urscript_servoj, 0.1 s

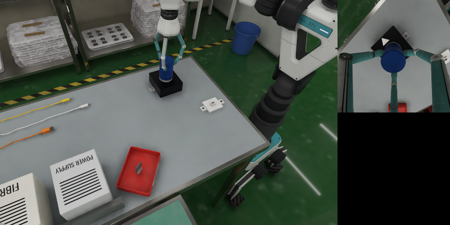R joints 105 75 -87 133 99 -97 -42, 450 -323 130, 0 1 -100, -17 99 1, 50, tips 0 -33 198, 26 16 199, -27 17 199. Torso joints 268. Base. Camera 900 269 729, -40 -49 -78, -81 58 5
servoj([1.8283, 1.3168, -1.5143, 2.3215, 1.7360, -1.6905, -0.7260])
rq_move(182)
set_thumb([0.000, -0.033, 0.198])
set_index([0.026, 0.016, 0.199])
set_middle([-0.027, 0.017, 0.199])
set_torso([0.268])
set_base([0.000, 0.000, 0.0000])

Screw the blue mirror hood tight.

servoj([1.8639, 1.3151, -1.5523, 2.3213, 1.7387, -1.6873, -0.1194])
rq_move(203)
set_thumb([0.000, 0.004, 0.186])
set_index([-0.018, -0.010, 0.178])
set_middle([0.018, -0.012, 0.178])
set_base([0.000, 0.000, -0.0001])
